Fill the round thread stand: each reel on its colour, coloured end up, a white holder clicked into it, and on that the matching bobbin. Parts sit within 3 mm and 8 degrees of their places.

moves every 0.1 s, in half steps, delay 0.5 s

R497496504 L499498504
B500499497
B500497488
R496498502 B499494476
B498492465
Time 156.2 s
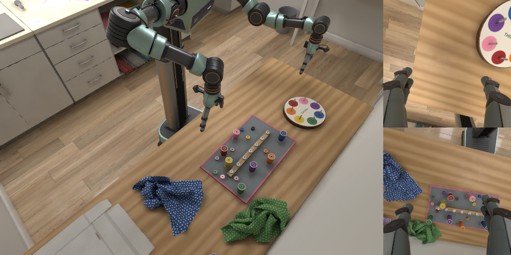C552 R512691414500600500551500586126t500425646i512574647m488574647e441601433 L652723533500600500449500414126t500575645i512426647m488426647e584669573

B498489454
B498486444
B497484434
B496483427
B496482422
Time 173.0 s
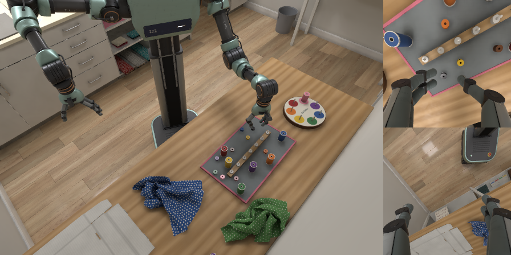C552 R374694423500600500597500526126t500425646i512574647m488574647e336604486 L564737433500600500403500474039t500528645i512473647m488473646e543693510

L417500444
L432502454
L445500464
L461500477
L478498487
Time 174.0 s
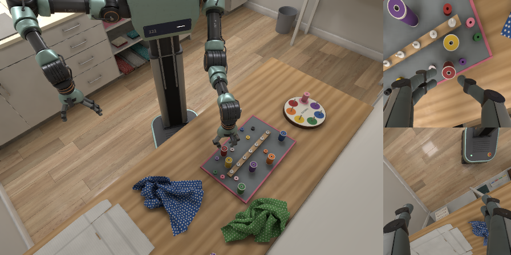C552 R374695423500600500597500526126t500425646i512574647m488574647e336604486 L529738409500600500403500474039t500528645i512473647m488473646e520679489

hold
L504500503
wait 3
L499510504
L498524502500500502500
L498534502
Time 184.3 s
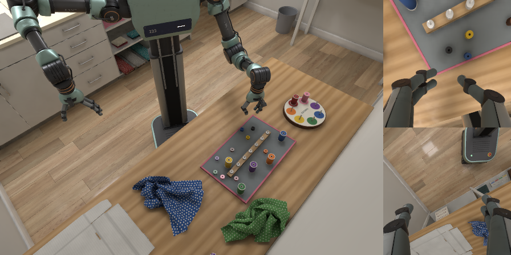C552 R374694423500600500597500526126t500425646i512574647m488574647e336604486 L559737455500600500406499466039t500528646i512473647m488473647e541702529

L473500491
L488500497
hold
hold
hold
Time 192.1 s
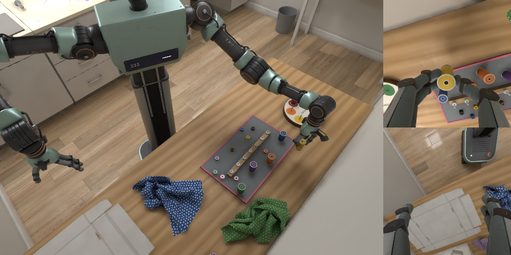C552 R372694354500600500594500535126t500425646i512574647m488574647e327604413 L619729412500600500411500455021t500520645i512481647m488481646e564674470

L528496611
L522496594
L517496576
L510496549
L506498532
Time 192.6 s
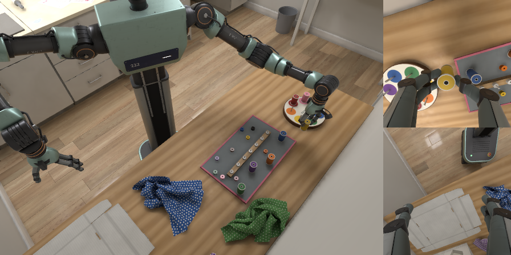C552 R372694354500600500594500535126t500425646i512574647m488574647e327604413 L629729438500600500411500455021t500520645i512481647m488481646e572670496

L502498516
hold
hold
hold
hold
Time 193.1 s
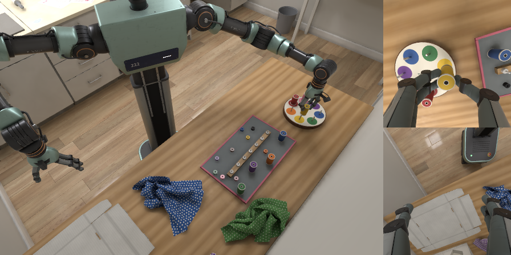C552 R372694354500600500594500535126t500425646i512574647m488574647e328604412 L634729458500600500411500455021t500520645i512481647m488481646e575661511

hold
L494498503
hold
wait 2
L500508500500500498500
L500520500
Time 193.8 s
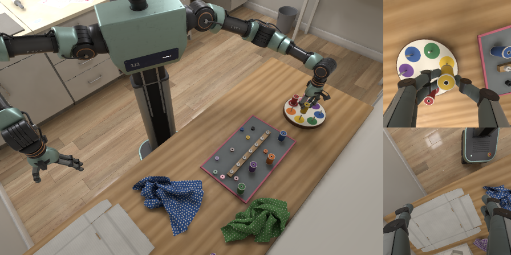C552 R372694354500600500594500535126t500425646i512574647m488574647e328604412 L634729459500600500411500455021t500520645i512481647m488481646e575661512

L498526500
L500524502
L500522502
L498520502
hold
L498502502
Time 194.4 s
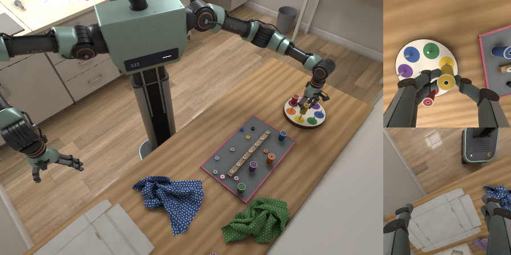C552 R372694354500600500594500535126t500425646i512574647m488574647e328604412 L634732459500600500411500455021t500520645i512481647m488481646e574663511

hold
hold
L498510502
L498524502
L498530500
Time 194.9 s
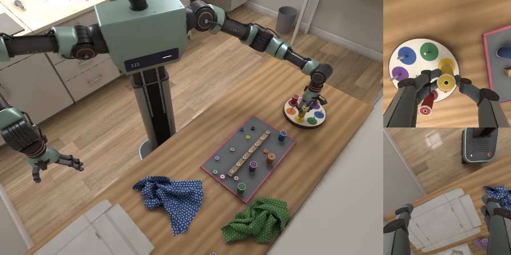C552 R372694354500600500594500535126t500425646i512574647m488574647e328604413 L634737459500600500411500455021t500520645i512481647m488481646e573665509

L498526500
L498520502
L498512502t500491497i500508498m500507498
L498504502t500497499i500503499m500502499
Lt500501500i500499500m500499500
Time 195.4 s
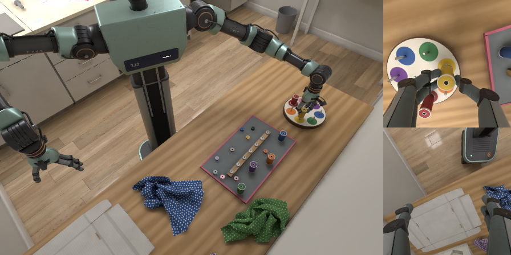C552 R372694354500600500594500535126t500425646i512574647m488574647e328604413 L634740459500600500411500455021t500520645i512481647m488481646e572668507

Lt500502500i500498500m500498500
Lt500503500i500497500m500497500
Lt500503500i500497500m500496500
Lt500503500i500497500
Li500497500m500498500
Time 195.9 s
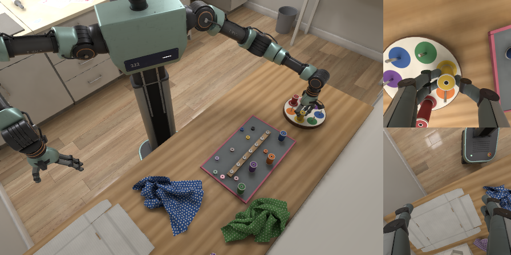C552 R372694354500600500594500535126t500425646i512574647m488574647e328604413 L634744459501600500411500455024t500521645i512480647m488480646e571670506

Lt500503500i500496500m500497500
L498488500t500503500i500496500m500497500
L498474500t500503500m500497500
L496458499
L487450492
L470460471
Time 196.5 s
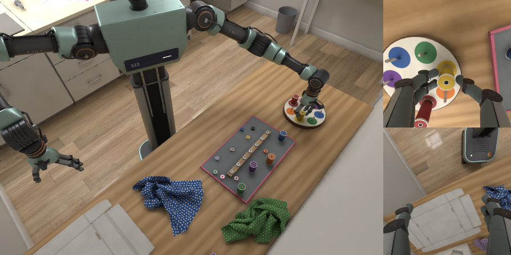C552 R372694354500600500594500535126t500425646i512574647m488574647e328604413 L634744459501600500411500455034t500526645i512475647m488475647e571670506

L450480450
L433496432
L426500422
L422502419
L419502417
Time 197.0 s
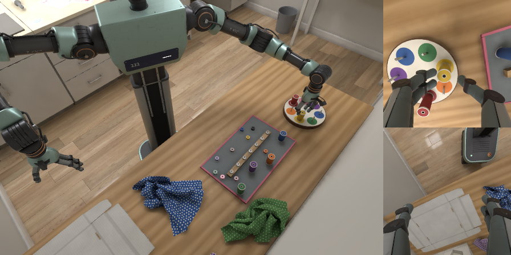C552 R372694354500600500594500535126t500425646i512574647m488574647e328604413 L632735456501600500411501455039t500528645i512472647m488473647e573665510

L424502423
L424502423
L424502421
L422502419
L422502419
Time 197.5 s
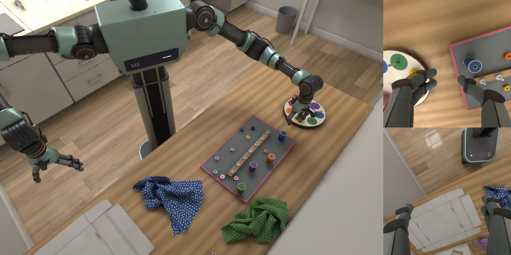C552 R372694354500600500594500535126t500425646i512574647m488574647e328604412 L613735436501600500411501455039t500528645i512472647m488473647e567676502

L422502419
L422502421
L424502421
L422502419
L424502421
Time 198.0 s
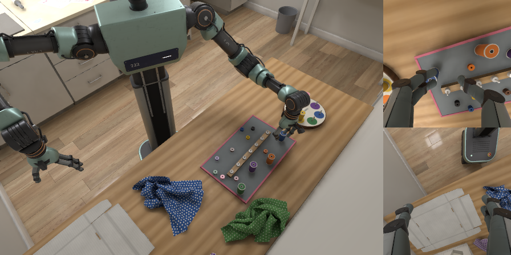C552 R372694354500600500594500535126t500425646i512574647m488574647e328604413 L592736413501600500411501455039t500528645i512472647m488473647e555688484

L422502419
L422502419
L422502419
L424502421
L428502424
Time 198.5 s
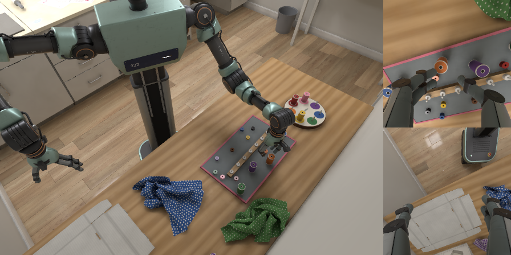C552 R371694354500600500594500535126t500425646i512574647m488574647e327604413 L572737391500600500411501455039t500528645i512472647m488473647e539692464

L431502428
L440500441
L454500455
L470500469
L484498482
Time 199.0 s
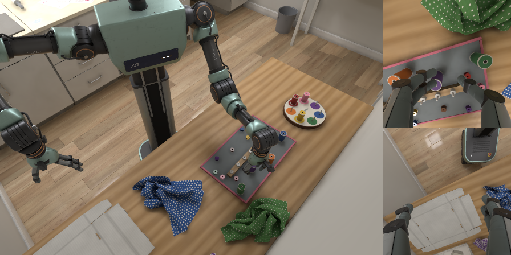C552 R371695354500600500594500535126t500425646i512574647m488574647e327604413 L554738372501600500411501455039t500528645i512472647m488473647e525687446

L493498493
hold
L500498504
hold
L500500504
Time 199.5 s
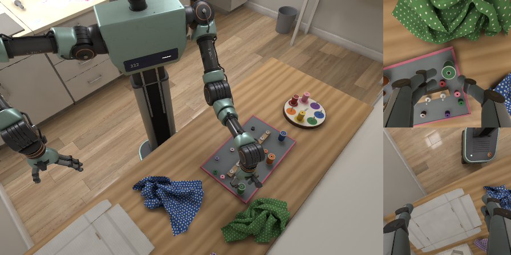C552 R371695354500600500594500535126t500425646i512574647m488574647e327604413 L543739360501600500411501455039t500528645i512472647m488473647e519680437

L500512504500500502500
L500524504
L500532504
L500532502t500496500i500505499m500504500
L500526502t500495500i500506499m500505500
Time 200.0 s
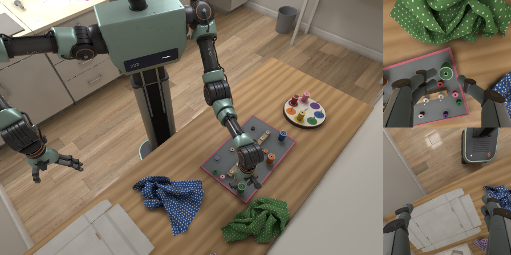C552 R371694354500600500594500535126t500425646i512574647m488574647e327604413 L543739360501600500411501455039t500528645i512472647m488473647e519679436

L502516504t500495500i500506500m500505500
L502506504t500495500i500505500m500505500
Lt500495500i500505500m500505500
Lt500495500i500505500m500505500
Lt500499500i500501500m500501500
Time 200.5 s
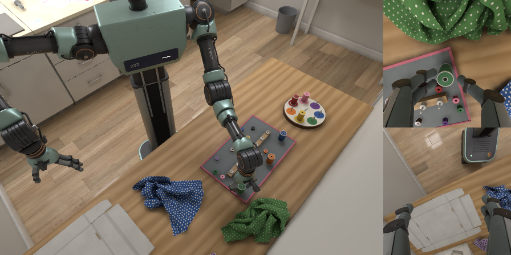C552 R371695354500600500594500535126t500425646i512574647m488574647e327604413 L543746360500600500411500455033t500526645i512475646m488475647e520678436

Lt500494498i500504499m500504499
L500496504t500489496i500508497m500508497
L500488504t500486494i500510496m500510496
L503476508t500488495
L516462518t500487496i500510497m500511497
L536452532
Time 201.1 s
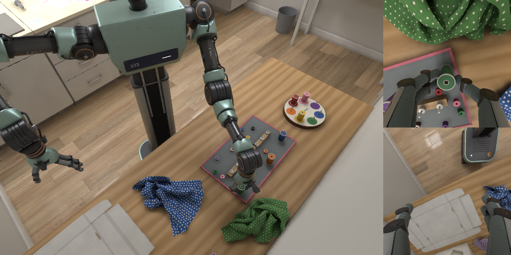C552 R371694354500600500594500535126t500425646i512574647m488574647e327604413 L543747360500600500411500455025t500522646i512480647m488479647e520678436

L556446548t500487496
L570448562
L579456569
L581464571
L583478572
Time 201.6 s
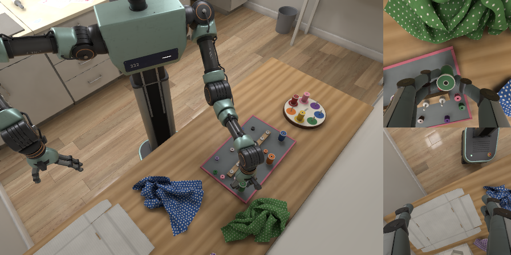C552 R371695354500600500594500535126t500425646i512574647m488574647e327604413 L548739364500600500411500455022t500520645i512481646m488480647e521681439

L583490572
L586496574
L586496574
L588496576
L586496574
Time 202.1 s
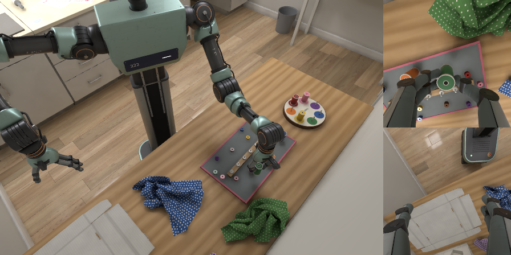C552 R372694354500600500594500535126t500425646i512574647m488574647e327604413 L565731379500600500411500455022t500520645i512481646m488480647e533687451

L586496574
L583494572
L583494572
L583496572
L581496573
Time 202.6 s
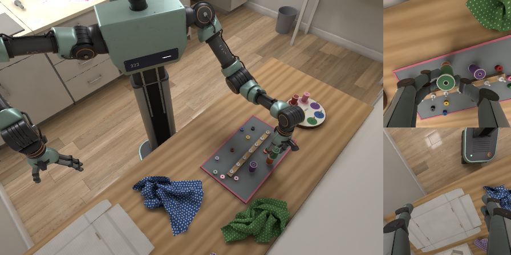C552 R372694354500600500594500535126t500425646i512574647m488574647e327604413 L587730398500600500411500455022t500520645i512481646m488480647e549687466

L577496567
L563496557
L550496544
L532496530
L519496520
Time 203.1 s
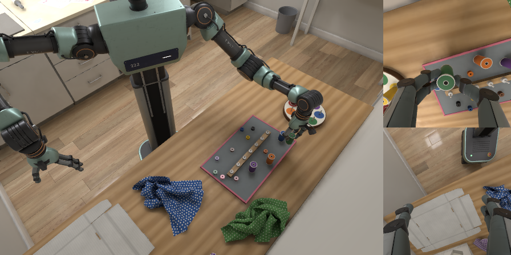C552 R372694354500600500594500535126t500425646i512574647m488574647e327604413 L611729418500600500411500455022t500520645i512481646m488480647e562680480

L509496511
hold
hold
hold
B499503500
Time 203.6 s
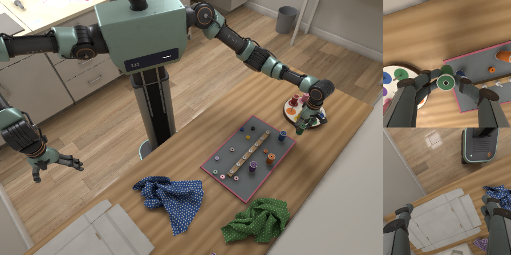C552 R372694354500600500594500535126t500425646i512574647m488574647e327604413 L621729427500600500411500455022t500520645i512481646m488480647e568675486

B494513500
B488528500
B482541500
L510504513 B478551500
B476554501
B477553501
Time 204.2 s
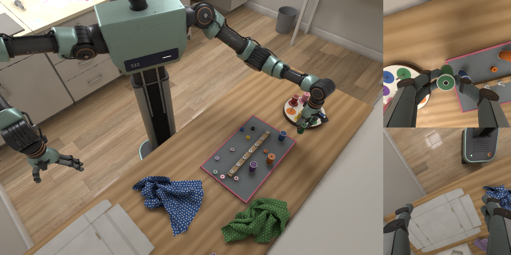C552 R372695355500600501594499535126t500425646i512574647m488574647e329604414 L622728428500600501411500455022t500520645i512481646m488480647e569675487

B479547500
B485534500
B490521500
hold
hold
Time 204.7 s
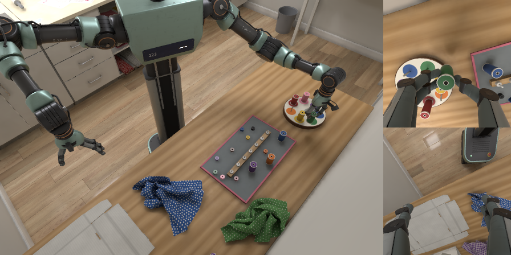C552 R396694377500600500593500536126t500425646i512574647m488574647e348604433 L645729450499600500411499455022t500520645i512481646m488480647e589675507

hold
hold
hold
hold
hold
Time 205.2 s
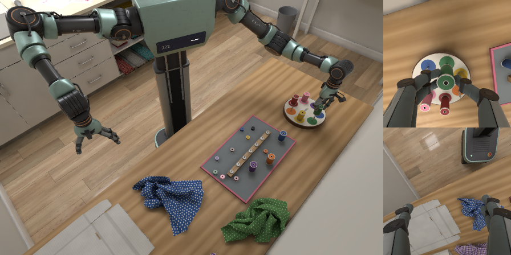C552 R400695382500600500594500535126t500425646i512574647m488574647e356604440 L649729455500600500411500455022t500520645i512481646m488480647e596675514

hold
hold
hold
hold
L501498506
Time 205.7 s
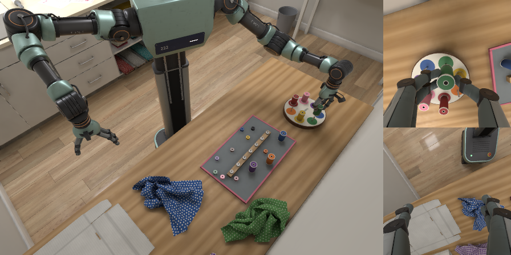C552 R400694382500600500593500536126t500425646i512574647m488574647e356604440 L650729455500600500411500455022t500520645i512481646m488480647e596675514

hold
hold
hold
hold
L500508500
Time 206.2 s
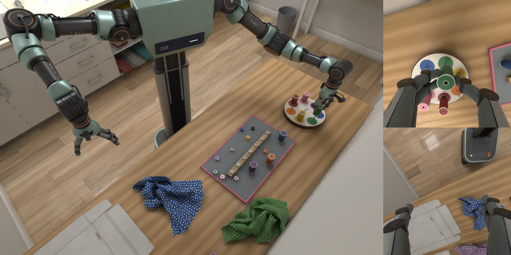C552 R400694382500600500593500535126t500425646i512574647m488574647e356604440 L650729455500600500411500455022t500520645i512481646m488480647e596675514

L502518500502500500500
L502524502
L500524502
L498522502
L498520502m500512496
hold
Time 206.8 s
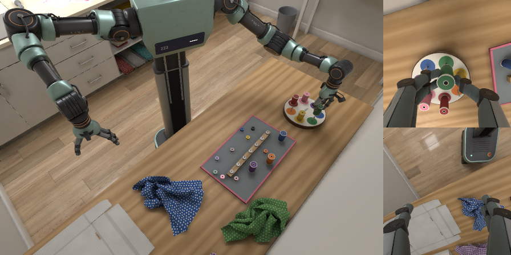C552 R400694382500600500593500535126t500425646i512574647m488574647e356604440 L650730455500600500411500455022t500520645i512481646m488480647e596675513

L498502502
hold
hold
L500512502
L500524502
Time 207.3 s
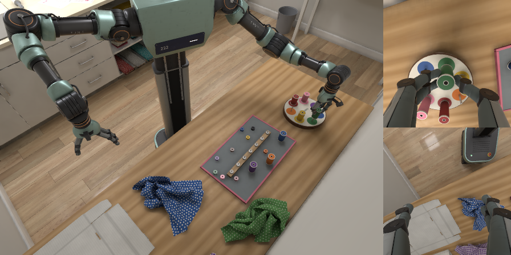C552 R400694382500600500593500536126t500425646i512574647m488574647e356604440 L650736455500600501411500455022t500520645i512481646m488480647e594677512

L498530502
L498526502
L498522502
L498512502t500490497i500507498m500509497
L500504502t500497499i500502499m500503499
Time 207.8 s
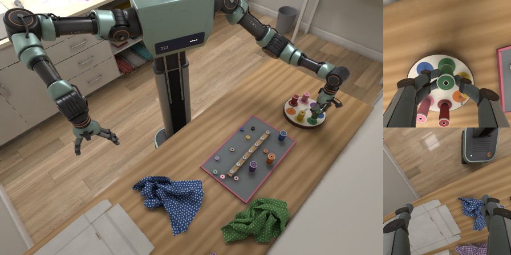C552 R400694382500600500593500535126t500425646i512574647m488574647e356604440 L650739455500600501411500455022t500520645i512481646m488480647e594677511

Lt500501500i500499500m500499500
Lt500502500i500498500m500498500
Lt500503500i500497500m500497500
Lt500503500i500496500m500497500
Li500497500m500497500
